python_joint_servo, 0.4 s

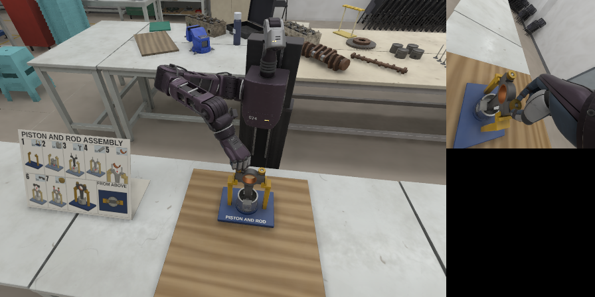R joints 120 34 -104 100 114 -52 1, 488 0 230, 0 -1 -100, 47 88 -1, 9, tips 12 24 104, 14 54 105, 6 36 61, -8 34 54, -18 33 49. Torso joints 559. Base. Camera 998 110 789, -70 -23 -68, -30 95 0
arm.servo_j([2.099, 0.585, -1.824, 1.737, 1.997, -0.915, 0.011])
arm.gripper.move(0.009)
arm.move_thumb(0.012, 0.024, 0.104)
arm.move_index(0.014, 0.054, 0.105)
arm.move_middle(0.006, 0.036, 0.061)
arm.move_ring(-0.008, 0.034, 0.054)
arm.move_little(-0.018, 0.033, 0.049)
torso.move(0.559)
base.move(0.000, 0.000, 0.000)

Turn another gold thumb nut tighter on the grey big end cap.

arm.servo_j([2.140, 0.584, -1.865, 1.776, 1.932, -0.885, 0.172])
arm.gripper.move(0.000)
arm.move_thumb(0.017, 0.057, 0.088)
arm.move_index(0.019, 0.022, 0.087)
arm.move_middle(0.006, 0.036, 0.057)
arm.move_ring(-0.008, 0.034, 0.051)
arm.move_little(-0.017, 0.033, 0.047)
